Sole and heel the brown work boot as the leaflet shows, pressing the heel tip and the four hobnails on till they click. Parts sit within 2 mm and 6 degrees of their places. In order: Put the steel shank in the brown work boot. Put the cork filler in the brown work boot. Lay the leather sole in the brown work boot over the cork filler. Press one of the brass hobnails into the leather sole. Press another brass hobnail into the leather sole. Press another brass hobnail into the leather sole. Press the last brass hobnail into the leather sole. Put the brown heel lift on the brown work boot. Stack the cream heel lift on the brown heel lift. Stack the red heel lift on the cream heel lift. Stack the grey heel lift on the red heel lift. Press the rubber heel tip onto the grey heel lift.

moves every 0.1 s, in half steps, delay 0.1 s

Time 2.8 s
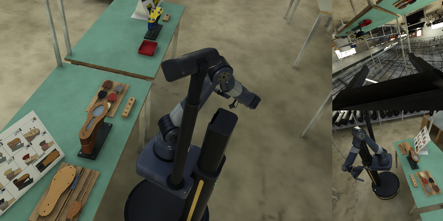C546 R588739547429507571430505429110e572677485

hold
hold
R498502501
R497508499e500510500
R497520499e500522500
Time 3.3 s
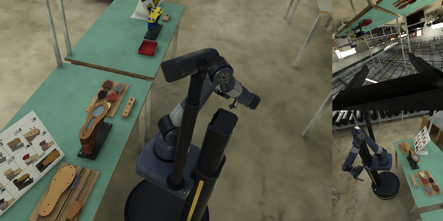C546 R588739546429507571430505429110e572677485

R498532501e500534500
R498544501e503542501
R498550501e505544501
R497550499e505546501
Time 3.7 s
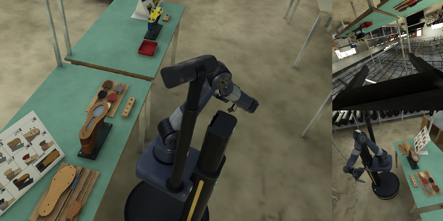C546 R588747546429507571430505429110e572684485

R498544501e500542500
R498540501e500542500
R498540501e500542500
R497540499e500540500
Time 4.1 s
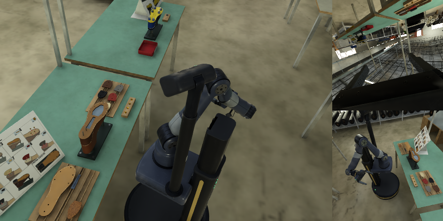C546 R588757546429507571430505429110e573693485

R497538499e499540498
R498538501e497540499
R498540501e500542500
R498542501e500542500
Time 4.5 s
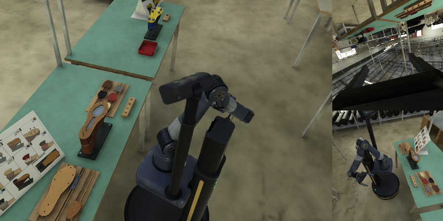C546 R588766546429507571430505429110e573702485

R497542499e500542500
R497540499e500540500
R498540501e500540500
R498532501e495538499
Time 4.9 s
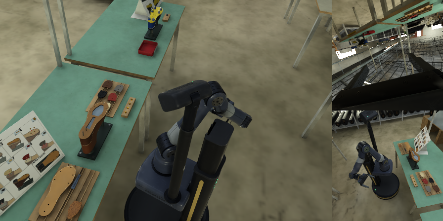C546 R588775546429507571430505429110e573711485

R498520501e492530498
hold
hold
hold
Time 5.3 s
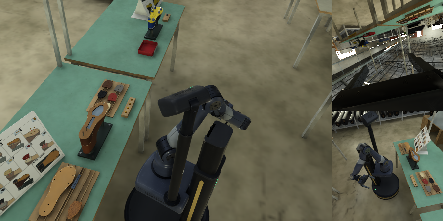C546 R588779546429507571430505429110e571717485

hold
hold
R489502504495498496466
R477506511492494491500
R455512522485488481500
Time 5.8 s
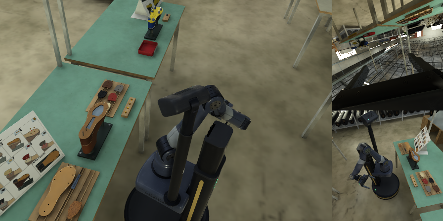C546 R587779547429508570430505429108e571716485

R435516528478482474500
R415518533472478463500
R404520535468474456500
R398516531469472451500
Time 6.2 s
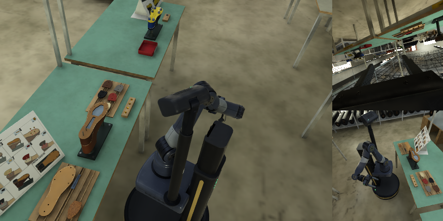C546 R574782552425532558440506420076e560712486

R398512527474474448500
R395502522482476448500
R391494519487476450500
R389486516494476453500
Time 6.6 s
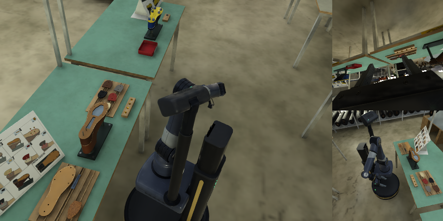C546 R551785558436568535460508409076e540707481

R390478513498478457500
R387472508503482466500
R385470502507484473500
R385468493509484479500
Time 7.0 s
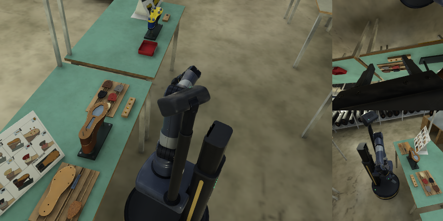C546 R527781561456586525479517404076e530706469

R384466487512482484500
R384468479512482489500
R386470471509484492500
R386472462510484497500
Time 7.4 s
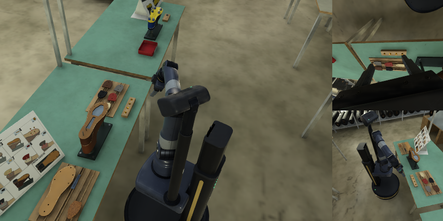C546 R502774557466590527494527404076e532707460

R388474454509482499500
R389476444507482500500
R391480436505482501500
R399484429504480502500
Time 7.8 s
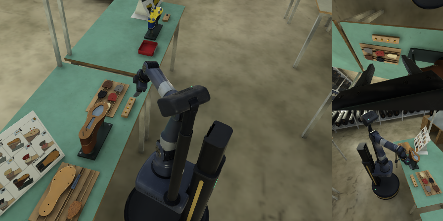C546 R478768547464589529507533406076e538707457

R402486423503478501500
R408488417503476501500
R408494410501476502500
R418498406501474502500
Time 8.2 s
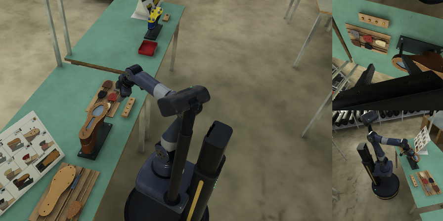C546 R457765530460588527522537410076e544708460

R423502399502472499500
R429506393503470498500
R435510392502468496500
R441516386504464495500
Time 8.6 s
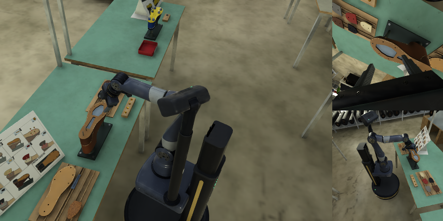C546 R441764509456587521539540417076e544707466

R449522388508462493500
R454528385512456493500
R460532387514452492500
R466538390516450491500
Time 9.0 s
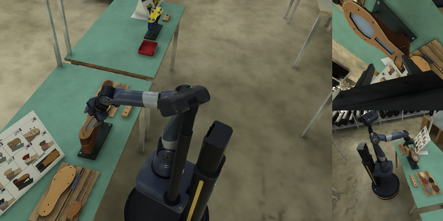C546 R429768484454588514562543435076e539706471

R470544393520446491500
R477548400525442490500
R483548415525442490500
R485550426525442490500
